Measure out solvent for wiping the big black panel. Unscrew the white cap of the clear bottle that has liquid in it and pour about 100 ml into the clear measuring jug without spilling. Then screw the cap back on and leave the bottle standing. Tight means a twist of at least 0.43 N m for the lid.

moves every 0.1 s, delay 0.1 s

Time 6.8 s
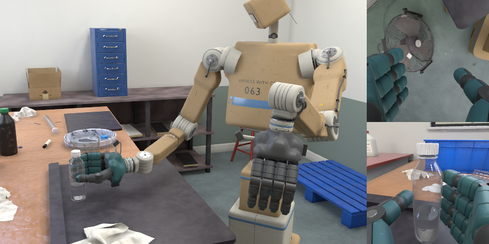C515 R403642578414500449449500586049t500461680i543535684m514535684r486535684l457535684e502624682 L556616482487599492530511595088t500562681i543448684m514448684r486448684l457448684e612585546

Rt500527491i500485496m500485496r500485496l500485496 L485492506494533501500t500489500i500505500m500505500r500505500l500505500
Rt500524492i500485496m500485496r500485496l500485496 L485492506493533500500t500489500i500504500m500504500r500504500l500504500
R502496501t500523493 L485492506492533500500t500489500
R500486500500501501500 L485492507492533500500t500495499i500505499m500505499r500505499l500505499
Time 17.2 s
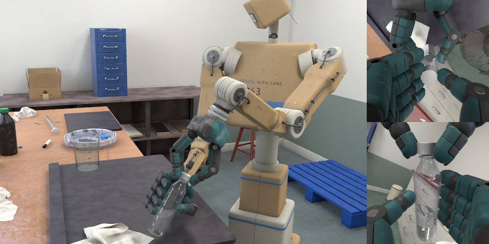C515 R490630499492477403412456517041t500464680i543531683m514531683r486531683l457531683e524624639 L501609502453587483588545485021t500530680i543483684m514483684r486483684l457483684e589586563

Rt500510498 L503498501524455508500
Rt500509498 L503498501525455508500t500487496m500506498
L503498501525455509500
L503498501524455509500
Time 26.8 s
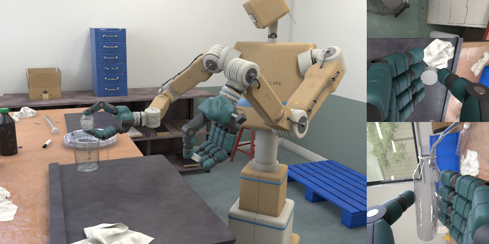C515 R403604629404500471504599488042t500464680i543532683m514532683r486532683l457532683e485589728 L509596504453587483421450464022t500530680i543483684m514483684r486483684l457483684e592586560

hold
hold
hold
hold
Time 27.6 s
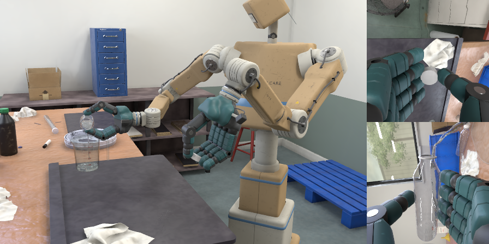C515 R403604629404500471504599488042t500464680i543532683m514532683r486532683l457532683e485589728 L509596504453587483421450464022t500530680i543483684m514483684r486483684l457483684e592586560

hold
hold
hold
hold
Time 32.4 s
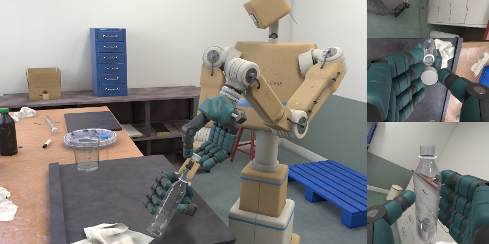C515 R490630499492476403412456518042t500464680i543532683m514532683r486532683l457532683e524624639 L509596504453587483421450464022t500530680i543483684m514483684r486483684l457483683e591586561

hold
hold
hold
hold
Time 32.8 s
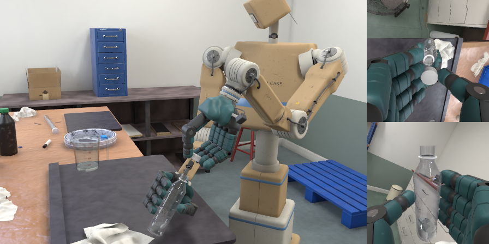C515 R490630499492476403412456518042t500464680i543532683m514532683r486532683l457532683e524624639 L509596504453587483421450464022t500530680i543483684m514483684r486483684l457483683e591586561

hold
hold
hold
L499504499
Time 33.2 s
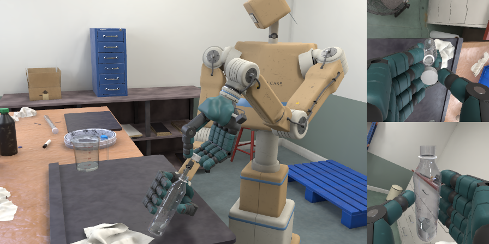C515 R490630499492476403412456518042t500464680i543532683m514532683r486532683l457532683e524624639 L509596504453587483421450464022t500530680i543483684m514483684r486483684l457483683e591586561

L496511498
L494515497
L493516498
L493514498
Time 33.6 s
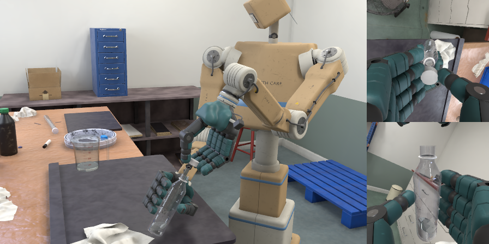C515 R490630499492476403412456518042t500464680i543532683m514532683r486532683l457532683e524624639 L507600503453587483421450464022t500530680i543483684m514483683r486483684l457483683e591587562

L495511499
L497508499
L498506499
L498504500
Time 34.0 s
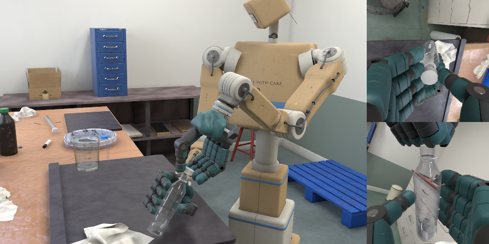C515 R490630499492476403412456518042t500464680i543532683m514532683r486532683l457532683e524624639 L504606502453587483421450464022t500530680i543483683m514483683r486483684l457483683e590587563

L499503500
L499503500
L500502500
L500500501
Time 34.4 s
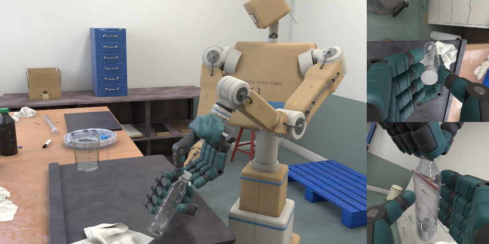C515 R490630499492476403412456518042t500464680i543532683m514532683r486532683l457532683e524624639 L503609502453587483421450464022t500530680i543483683m514483683r486483684l457483683e590587563

hold
hold
hold
hold
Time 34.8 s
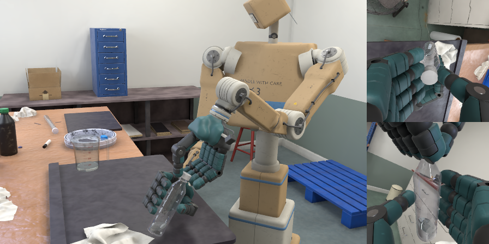C515 R490630499492477403412456518042t500464680i543532683m514532683r486532683l457532683e524624639 L502609502453587483421450464022t500530680i543483683m514483683r486483684l457483683e590587563

L502499501494513498500
L502499500486527495500
L502498500481536493500
L502498500478541492500
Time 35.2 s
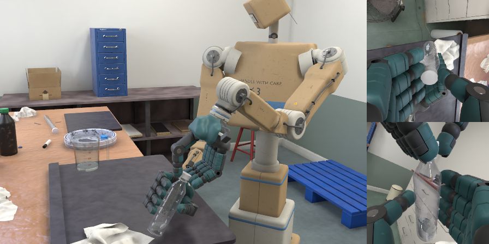C515 R490630499492477403412456518042t500464680i543532683m514532683r486532683l457532683e524624639 L502609501453587484415450484022t500530680i543483683m514483683r486483683l457483683e590587563

L502499500476544492500
L501499500476544492500
L501499501476544491500
L501498501476544491500
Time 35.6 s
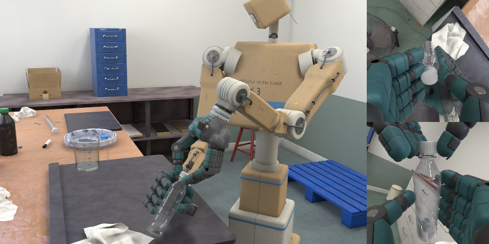C515 R490630499492476403412456518042t500464680i543532683m514532683r486532683l457532683e524624639 L502609501453586483422467553022t500531680i543483683m514483683r486483683l457483683e590587563

L501498501477544491500
L501499501477544492500
L501499501477544492500
L502499501477544492500
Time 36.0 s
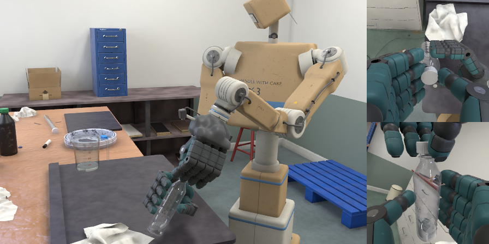C515 R490630499492476403412456518042t500464680i543532683m514532683r486532683l457532683e524624639 L502609501453587483471503596022t500531680i543483683m514483683r486483683l457483683e589586562

L501499502477544491500
L501499502476544491500
L501499502476545491500
L502499502477545492500
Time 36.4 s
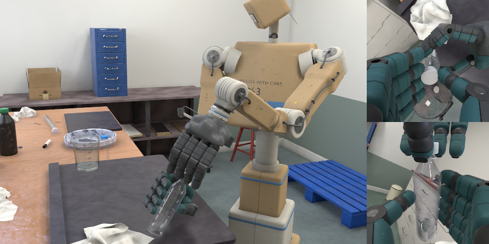C515 R490630499492476403412456518042t500464680i543532683m514532683r486532683l457532683e524624639 L501609501453587483536537586022t500531680i543483683m514483683r486483683l457483683e589586563

L502499502477544491500
L502499501477544491500
L502499502477544491500
L502499502477543492500
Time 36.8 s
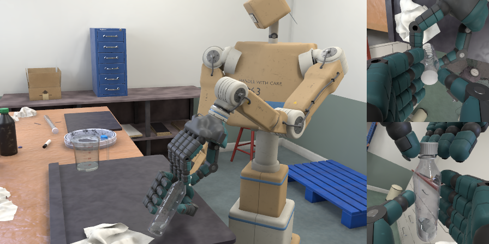C515 R490630499492476403412455518042t500463680i543532683m514532683r486532683l457532683e524624639 L501609501453587483582550528022t500531680i543483683m514483683r486483683l457483683e589586563

L502499502479538492500
L502499501483531493500
L502499501490519496500
hold
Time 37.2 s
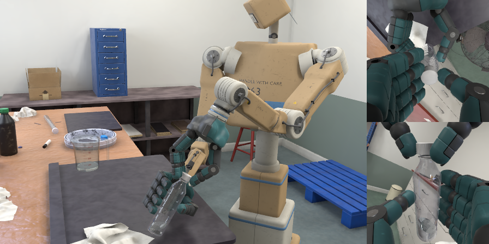C515 R490630499492477403412455518042t500463680i543532683m514532683r486532683l457532683e524624639 L501609502453587483585539465022t500531680i543483683m514483683r486483683l457483683e589586563

hold
hold
hold
L502499501497506499500
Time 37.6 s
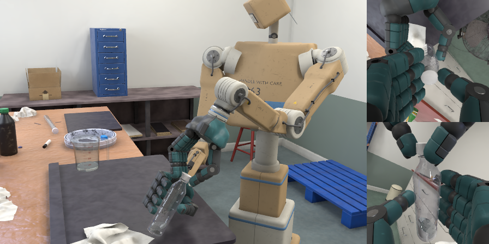C515 R490630499492477403412455518042t500463680i543532683m514532683r486532683l457532683e524624639 L501609501453587483583537459022t500531680i543483683m514483683r486483683l457483683e589586563

Rt500520494i500492498m500492498r500492498l500492498 L502499501494512498500t500480494i500508497m500510496r500510496l500508497
Rt500528490i500488497m500488497r500488497l500488497 L502499501492514497500t500472490i500512496m500513495r500514495l500512496
Rt500529490 L502499501492514497500t500472489i500512495r500514494
Ri500488497m500488497r500488497l500488497 L502499501492514497500m500514494l500512495
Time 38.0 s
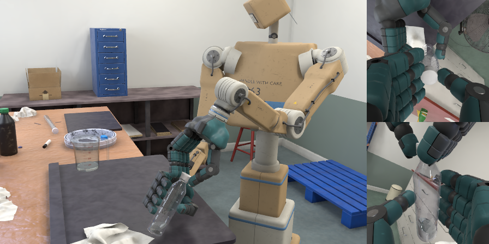C515 R490630499492477403412455518041t500464680i543531683m514531683r486531683l457531683e524624639 L501609502453586483577532445021t500530680i543483683m514483683r486483683l457483683e589586563

Rt500527491i500488497m500488497r500488497l500488497 L502499501492515497500
L502499501492515497500
L503499501492514497500
L503499501492514497500
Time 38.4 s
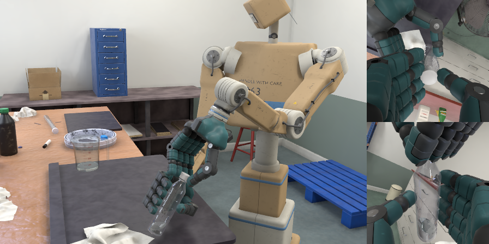C515 R490630499492477403412455518039t500465679i543530683m514530683r486530683l457530683e524624639 L501609502452586484564521426020t500529680i543483683m514483683r486483683l457483683e589587563

L502499501492515497500
R501498501501499500500 L502499501492515497500
L502499501492514497500
L502499501494511497500
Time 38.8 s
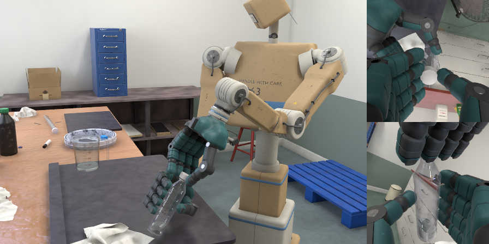C515 R490630499491477403412455518039t500465679i543530683m514530683r486530683l457530683e524624639 L501610502452586484548510413020t500529680i543483683m514483683r486483683l457483683e589587563

L502498501496508498500
L502498501497506498500
L502499501496506499500
R501497501500500500500 L502498501500500500500
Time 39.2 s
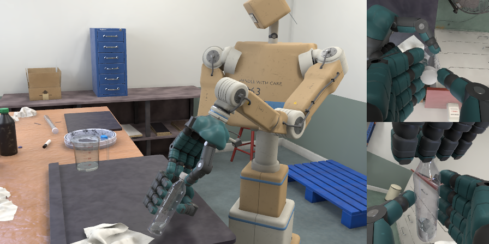C515 R490630499491477403412455519039t500465679i543530683m514530683r486530683l457530683e524624639 L501610502453587484538503407020t500529680i543483683m514483683r486483683l457483683e589586563

hold
hold
hold
hold
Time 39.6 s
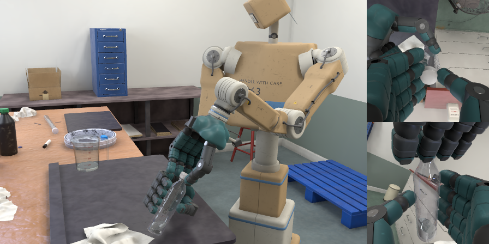C515 R490630499490476403413456520039t500465679i543530683m514530683r486530683l457530683e525624639 L501609502453587484538504408020t500529680i543483683m514483683r486483683l457483683e589586563

hold
hold
hold
hold
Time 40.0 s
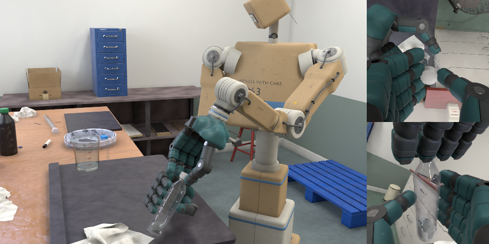C515 R490630499490476403413455520039t500465679i543530683m514530683r486530683l457530683e525624639 L501609502453587484538504408020t500529680i543483683m514483683r486483683l457483683e589586563

hold
hold
Lt500479493i500509497m500511496r500511496l500509497
Lt500493498i500503499m500504499r500504499l500503499
